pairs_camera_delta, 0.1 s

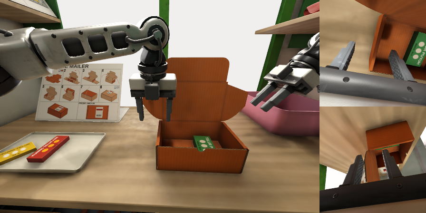R 314 -7 391, -59 74 32, -6 35 -93, 38. L -14 28 370, 1 86 52, 100 2 -5, 68. Base. Head 6 21. Camera 290, 0 -93 -36

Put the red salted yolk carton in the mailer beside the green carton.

R: position x=+0 y=+0 z=+0 rotation rx=+0.1 ry=+0.0 rz=-0.1 | L: position x=-63 y=+0 z=+4 rotation rx=+0.0 ry=-0.5 rz=-0.2 grip=-3 | base forward=+0 left=+0 turn_left=+0.0
